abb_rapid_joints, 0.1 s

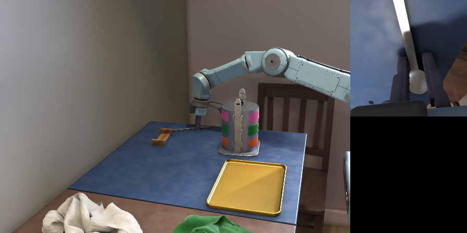R joints 27 70 16 46 -29 70 -62, 740 -245 14, 14 7 -99, 43 -90 0, 17. Torso joints 465. Camera 290 1201 566, 34 -89 -32, -94 -34 -4
MoveAbsJ [27.0,69.7,15.8,45.9,-28.9,69.8,-62.3], vmax, fine, tool0;
g_MoveTo 17.0;
Set_torso [464.5];

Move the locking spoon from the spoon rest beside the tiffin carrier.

MoveAbsJ [27.0,69.7,15.8,45.9,-28.9,69.8,-62.2], vmax, fine, tool0;
g_MoveTo 0.0;
